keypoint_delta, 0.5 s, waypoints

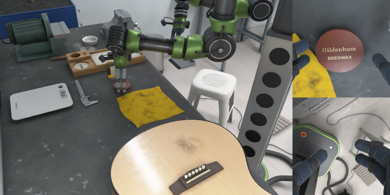R 140 577 1194, -9 99 14, 1 -14 99, 40, tips 0 -29 146, 12 28 147, -12 28 147. L -99 617 935, 0 100 0, 0 0 100, 92, tips 0 55 146, 12 -54 147, -12 -54 147. Base. Camera 650, 0 60 80, 100 0 0

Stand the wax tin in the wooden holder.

R500500500500501496500500505t500500500i500500500m500500500 L500510500500499493500499508t500497500i500503500m500504500 B500500500
